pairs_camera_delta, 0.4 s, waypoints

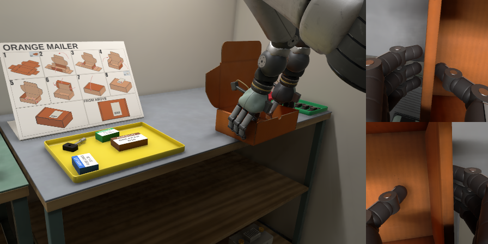R 340 -15 1123, -13 80 59, 76 -30 58, 51, tips 0 -35 145, 23 34 146, 0 34 146, -23 33 146. L 187 27 954, -25 82 52, 75 -17 64, 15, tips 0 18 144, 23 -15 145, 0 -15 145, -23 -14 144. Base. Camera 367, 5 -94 -33

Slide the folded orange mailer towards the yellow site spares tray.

R: position x=+2 y=+13 z=+5 rotation rx=+0.6 ry=+0.6 rz=-1.4 grip=+9 thumb thumb_x=+0 thumb_y=-8 thumb_z=+3 index index_x=+0 index_y=+0 index_z=+0 middle middle_x=+0 middle_y=+0 middle_z=+0 ring ring_x=+0 ring_y=+0 ring_z=+0 | L: position x=-32 y=-26 z=+31 rotation rx=+17.5 ry=-4.3 rz=+13.8 grip=+6 thumb thumb_x=+0 thumb_y=+2 thumb_z=+1 index index_x=+0 index_y=-4 index_z=+2 middle middle_x=+0 middle_y=-4 middle_z=+2 ring ring_x=+0 ring_y=-4 ring_z=+2 | base forward=+0 left=+0 turn_left=+0.0
